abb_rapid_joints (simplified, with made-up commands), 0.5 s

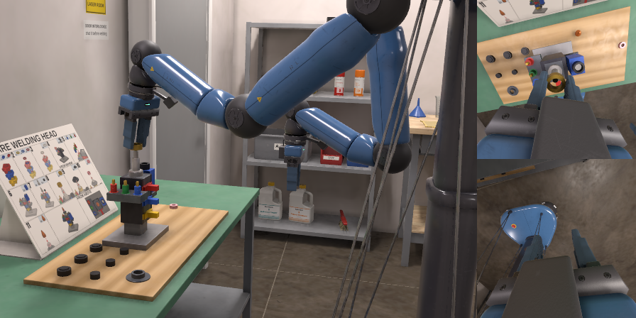R joints 27 -17 129 0 -112 -27, 293 -325 970, 0 0 -100, 0 -100 0, 53. L joints -20 44 75 0 -107 -2, 658 -1 1128, 18 -7 -98, -38 -93 0, 33. Torso joints 801. Base. Camera 71 1314 1395, 23 -95 -21, -97 -24 3
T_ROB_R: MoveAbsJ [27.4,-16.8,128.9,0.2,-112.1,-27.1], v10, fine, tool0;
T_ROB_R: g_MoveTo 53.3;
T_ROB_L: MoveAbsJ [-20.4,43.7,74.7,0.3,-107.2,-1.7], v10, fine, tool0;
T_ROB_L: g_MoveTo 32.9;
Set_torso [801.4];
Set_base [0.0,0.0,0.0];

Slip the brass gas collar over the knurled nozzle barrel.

T_ROB_L: MoveAbsJ [-20.4,41.9,72.7,0.3,-103.6,-1.7], v60, fine, tool0;
T_ROB_L: g_MoveTo 0.4;
Set_base [0.1,0.1,0.0];
